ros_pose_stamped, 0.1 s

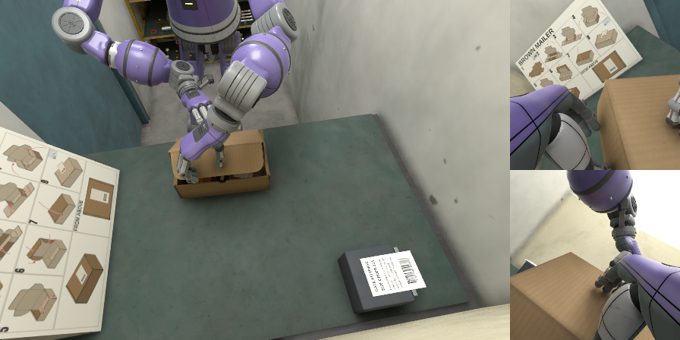R 494 166 967, 64 43 -64, 53 36 77, 96, tips 15 -10 123, 21 104 125, 4 103 125, -13 105 121. L 637 183 1024, 12 6 -99, -43 90 0, 44, tips 14 -17 124, 21 -76 125, 4 -76 126, -12 -77 121. Base. Camera 959 355 1557, -52 -9 -85, -13 99 -3
right_pose: {position: {x: 0.4936, y: 0.1660, z: 0.9673}, orientation: {x: 0.428, y: 0.799, z: 0.373, w: 0.199}}
right_gripper: {position: 0.0960}
right_thumb: {thumb_x: 0.0149, thumb_y: -0.0103, thumb_z: 0.1231}
right_index: {index_x: 0.0210, index_y: 0.1038, index_z: 0.1248}
right_middle: {middle_x: 0.0040, middle_y: 0.1031, middle_z: 0.1252}
right_ring: {ring_x: -0.0128, ring_y: 0.1049, ring_z: 0.1212}
left_pose: {position: {x: 0.6370, y: 0.1833, z: 1.0242}, orientation: {x: -0.222, y: 0.973, z: 0.015, w: 0.064}}
left_gripper: {position: 0.0436}
left_thumb: {thumb_x: 0.0140, thumb_y: -0.0175, thumb_z: 0.1244}
left_index: {index_x: 0.0214, index_y: -0.0758, index_z: 0.1250}
left_middle: {middle_x: 0.0040, middle_y: -0.0763, middle_z: 0.1256}
left_ring: {ring_x: -0.0121, ring_y: -0.0771, ring_z: 0.1214}
base: {forward: 0.0000, left: 0.0000, turn_left: 0.000}

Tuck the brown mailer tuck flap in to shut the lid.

right_pose: {position: {x: 0.4937, y: 0.1661, z: 0.9675}, orientation: {x: 0.428, y: 0.799, z: 0.373, w: 0.199}}
right_index: {index_x: 0.0205, index_y: 0.1032, index_z: 0.1249}
right_middle: {middle_x: 0.0036, middle_y: 0.1032, middle_z: 0.1252}
left_pose: {position: {x: 0.6275, y: 0.1812, z: 1.0050}, orientation: {x: -0.222, y: 0.975, z: 0.006, w: 0.020}}
left_gripper: {position: 0.0432}
left_thumb: {thumb_x: 0.0153, thumb_y: -0.0177, thumb_z: 0.1246}
left_index: {index_x: 0.0214, index_y: -0.0759, index_z: 0.1255}
left_ring: {ring_x: -0.0121, ring_y: -0.0769, ring_z: 0.1213}
base: {forward: 0.0001, left: 0.0001, turn_left: 0.000}
